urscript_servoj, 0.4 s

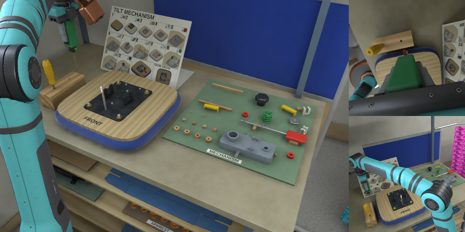R joints 9 9 78 1 92 124, 742 -106 264, 0 2 -100, 73 -68 -1, 42. Base. Camera -415 -235 739, 76 -18 -63, -24 -97 -1
servoj([0.1611, 0.1605, 1.3616, 0.0181, 1.6137, 2.1576])
rq_move(158)
set_base([0.000, 0.000, 0.0000])

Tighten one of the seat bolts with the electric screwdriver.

servoj([0.3333, 0.1315, 1.4178, 0.0153, 1.5888, 1.9861])
rq_move(181)
set_base([0.000, 0.000, 0.0007])
